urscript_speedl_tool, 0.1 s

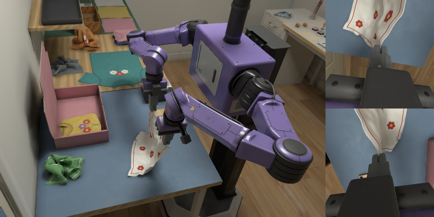R 12 719 857, 1 98 -20, -96 -4 -29, 2. L 64 719 678, -10 98 17, 96 4 29, 2. Base. Camera 896, 5 64 76, 100 -7 0

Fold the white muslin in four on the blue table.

speedl(in_tool([-0.011, 0.000, -0.120, -0.16, 0.13, -0.05]), a=5) # right
rq_move(240) # right
speedl(in_tool([0.050, 0.005, -0.107, 0.15, 0.15, 0.02]), a=5) # left
rq_move(255) # left
set_base([0.000, 0.000, 0.00])
